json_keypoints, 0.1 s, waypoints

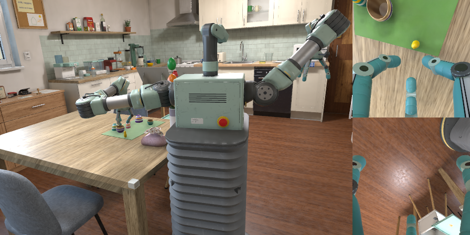R 425 -459 346, 0 0 -100, 0 100 0, 142, tips 0 -82 147, 71 41 147, -71 41 147. L 262 573 116, 16 19 -97, 46 -88 -10, 39, tips 0 28 147, 24 -14 147, -24 -14 147. Base. Camera -1022 -160 552, 92 28 -29, 28 -96 -5
{"right": {"points": [425.6, -458.8, 466.1, 425.4, -539.7, 346.0, 425.5, -377.6, 346.1], "thumb": [0.0, -81.8, 146.7], "index": [70.7, 40.8, 146.7], "middle": [-70.7, 40.8, 146.7]}, "left": {"points": [242.0, 549.7, 232.0, 275.3, 546.5, 113.0, 247.9, 598.5, 118.6], "thumb": [0.0, 27.8, 146.8], "index": [23.7, -13.7, 146.8], "middle": [-23.6, -13.8, 146.8]}, "base": [0.0, 0.0, 0.000]}

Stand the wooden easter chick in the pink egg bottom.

{"right": {"points": [425.1, -459.0, 466.2, 425.0, -539.9, 346.1, 425.2, -377.8, 346.3]}, "left": {"points": [266.4, 552.4, 207.7, 299.0, 551.1, 88.4, 271.3, 603.4, 95.2], "thumb": [0.0, 28.4, 146.8], "index": [23.9, -14.0, 146.9], "middle": [-23.9, -14.0, 146.9]}, "base": [-0.1, 0.0, 0.000]}
